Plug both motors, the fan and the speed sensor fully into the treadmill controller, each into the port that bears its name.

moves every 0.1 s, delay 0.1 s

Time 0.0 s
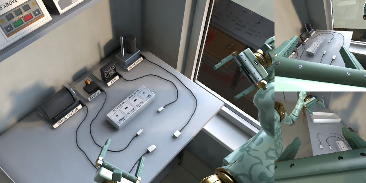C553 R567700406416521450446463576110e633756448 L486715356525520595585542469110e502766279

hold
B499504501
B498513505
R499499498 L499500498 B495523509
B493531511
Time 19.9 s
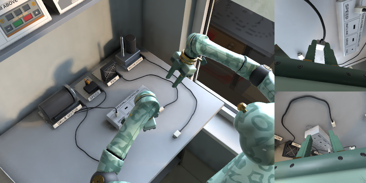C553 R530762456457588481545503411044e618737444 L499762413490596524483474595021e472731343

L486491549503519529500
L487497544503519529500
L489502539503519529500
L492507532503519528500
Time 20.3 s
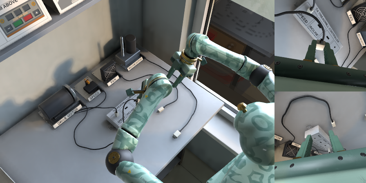C553 R530762456457588481545502411044e618737444 L493759433459585534522473594021e483732355

L494511524503519528500
L495514516503519529500
L497516510503519528500
L499515505502517524500
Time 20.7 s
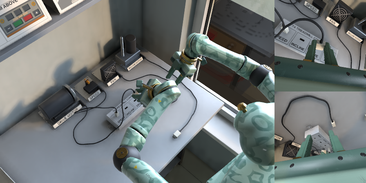C553 R530762456457588481545503411044e618737444 L491763443441565548552485584021e485735356

L500514502502513519500
L501510500501508510500
L501506499500503503500
hold
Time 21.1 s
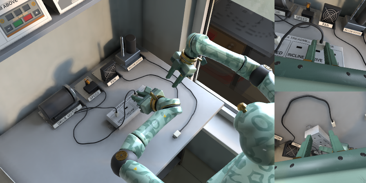C553 R530762456457588481545502411044e618737444 L490769444436546562570500572021e483738353

hold
hold
L500502500500500501500
L500504500
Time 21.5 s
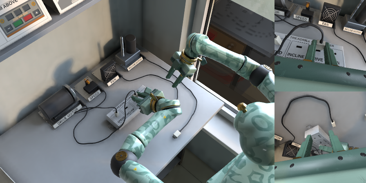C553 R530762456457588481545503411044e618737444 L490770444436546562569501572021e483738353

L500504499
L500503499
L500504499
L500505500
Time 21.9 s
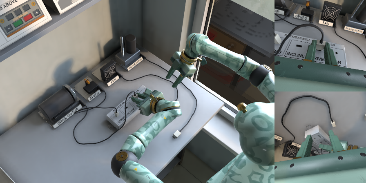C553 R530762456457588481545503411044e618737444 L490771444436545562570501572021e483739353

L500507500
L500509499
L500511499
L500512500
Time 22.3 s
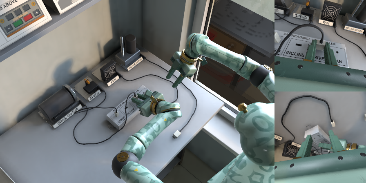C553 R530762456457588481545503411044e619737444 L490772444435544562570501572021e484739352

hold
hold
L500505499
L500503500
L500501500
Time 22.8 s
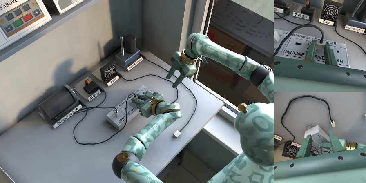C553 R530762456457588481545503411044e618737444 L490774444435544562569501572021e484740352

L500499500
hold
hold
R500499500500500500496 L500499499500500500521
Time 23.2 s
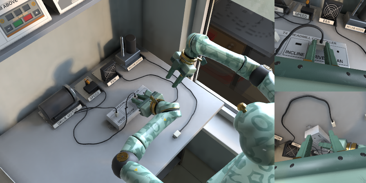C553 R530762456457588481545502411044e618737444 L490774444436545562570501572021e484740352

hold
L501500499
L502499498
L506494493
